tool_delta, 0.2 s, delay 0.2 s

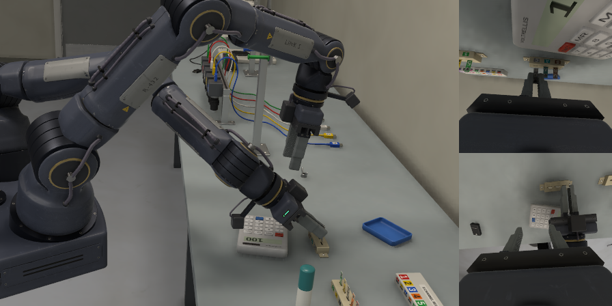R 161 500 1194, -15 99 -2, 10 0 -99, 55. L 218 615 1105, 78 62 9, -11 0 99, 9. Base. Camera 663, 3 39 92, 100 -7 0

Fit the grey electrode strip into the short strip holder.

R500500500 L502500501499500499497 B500500500
